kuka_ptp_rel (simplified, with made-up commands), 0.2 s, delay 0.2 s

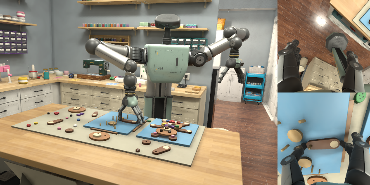R joints 110 57 -125 121 -68 1 90, 435 -296 899, -1 2 -100, 50 87 1, 91, tips 0 -57 145, 23 81 144, 0 51 146, -23 81 144. L joints 167 60 -145 130 -84 35 -125, 372 350 1132, 0 0 -100, 0 -100 0, 126, tips 0 76 145, 23 -74 147, 0 -74 147, -23 -74 147. Torso joints 741. Base. Camera 1744 -443 1324, -97 14 -19, 14 99 4

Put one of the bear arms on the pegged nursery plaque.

R: PTP_REL {A1 0.09, A2 0.02, A3 0.06, A4 0.04, A5 -0.11, A6 0.09, A7 0.03}
R: GRIP(93.5)
R: SET_thumb({thumb_x 0.0, thumb_y -3.1, thumb_z 0.0})
R: SET_middle({middle_x 0.0, middle_y 4.1, middle_z 0.0})
